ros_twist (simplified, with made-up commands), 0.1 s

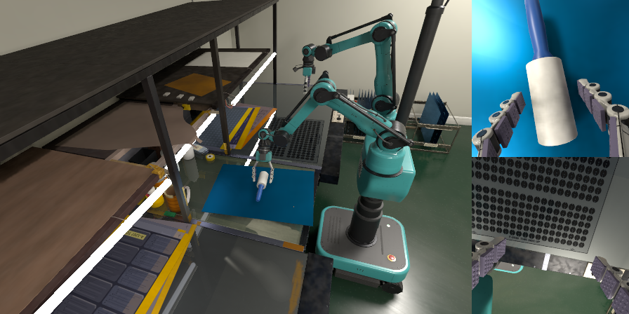R 478 -380 312, 0 0 -100, 0 -100 0, 116. L 608 249 33, -5 47 -88, 99 11 0, 79. Camera 267 1329 1013, 34 -74 -58, -93 -35 -9

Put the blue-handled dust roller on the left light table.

right_twist: {linear: {x: 0.000, y: 0.000, z: 0.000}, angular: {x: 0.00, y: 0.00, z: 0.00}}
right_gripper: {position: 0.116}
left_twist: {linear: {x: 0.000, y: 0.000, z: 0.000}, angular: {x: 0.00, y: 0.00, z: 0.00}}
left_gripper: {position: 0.079}
